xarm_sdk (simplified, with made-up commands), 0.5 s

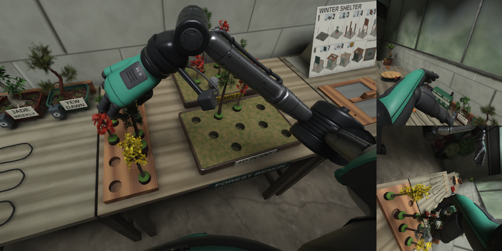R 408 17 1094, 51 17 -84, -32 95 0, 41, tips 15 18 124, 24 74 125, 6 73 125, -10 41 57, -21 40 52. L 286 496 1258, 86 -29 -43, -46 -79 -40, 96, tips 15 12 123, 21 -106 124, 4 -106 125, -13 -107 122, -28 -104 102. Base. Head -17 48. Camera 95 -23 1382, 60 -20 -78, -30 -95 1
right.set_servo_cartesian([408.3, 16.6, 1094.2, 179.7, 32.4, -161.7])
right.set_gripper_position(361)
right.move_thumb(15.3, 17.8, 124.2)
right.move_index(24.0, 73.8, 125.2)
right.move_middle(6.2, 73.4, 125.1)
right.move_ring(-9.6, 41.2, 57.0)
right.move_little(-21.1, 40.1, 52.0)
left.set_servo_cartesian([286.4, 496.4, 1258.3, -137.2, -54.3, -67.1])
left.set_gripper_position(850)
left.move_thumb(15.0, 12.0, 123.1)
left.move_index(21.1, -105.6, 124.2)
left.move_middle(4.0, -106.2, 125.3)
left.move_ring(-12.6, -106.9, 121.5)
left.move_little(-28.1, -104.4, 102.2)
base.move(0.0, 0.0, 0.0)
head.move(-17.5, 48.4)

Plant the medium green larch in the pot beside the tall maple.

right.set_servo_cartesian([410.9, -89.6, 1120.5, 179.8, 32.4, -167.6])
right.set_gripper_position(232)
right.move_thumb(16.1, 29.0, 123.0)
right.move_index(23.0, 69.2, 124.6)
right.move_middle(6.1, 66.9, 123.2)
right.move_ring(-10.4, 41.8, 56.4)
right.move_little(-21.1, 40.8, 51.4)
left.set_servo_cartesian([286.0, 495.7, 1258.6, -137.2, -54.3, -67.1])
